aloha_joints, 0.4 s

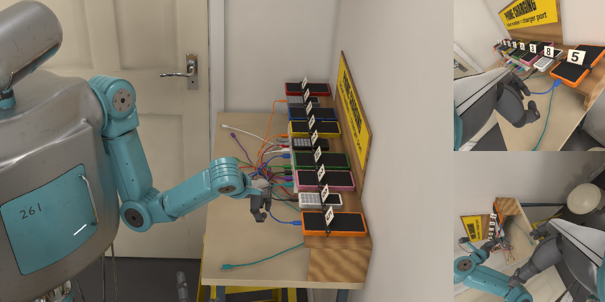R joints 55 7 -64 57 -60 63 -124, 433 124 201, -59 78 21, 35 48 -80, 96, tips 15 -12 123, 21 106 124, 4 106 125. L joints 14 -1 17 123 -47 -111 75, 362 440 162, 28 12 -95, 38 -93 0, 7, tips 18 -31 106, 18 -62 108, 6 -43 74. Torso joints 415. Base. Camera 986 -414 1072, -55 62 -56, 75 67 0
[0.244, -0.026, 0.291, 2.151, -0.821, -1.934, 1.310, 0.07, 0.018, -0.031, 0.106, 0.018, -0.062, 0.108, 0.006, -0.043, 0.074, 0.954, 0.130, -1.118, 0.991, -1.040, 1.092, -2.164, 1.00, 0.015, -0.012, 0.123, 0.021, 0.106, 0.124, 0.004, 0.106, 0.125, 0.415, 0.000, 0.000, 0.000]

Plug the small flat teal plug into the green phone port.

[-0.021, 0.088, 0.329, 2.324, -0.372, -1.736, 1.062, 0.07, 0.018, -0.031, 0.106, 0.018, -0.062, 0.107, 0.006, -0.043, 0.074, 0.954, 0.129, -1.118, 0.988, -1.039, 1.093, -2.167, 1.00, 0.015, -0.012, 0.123, 0.021, 0.106, 0.124, 0.004, 0.106, 0.125, 0.416, 0.000, 0.000, 0.000]
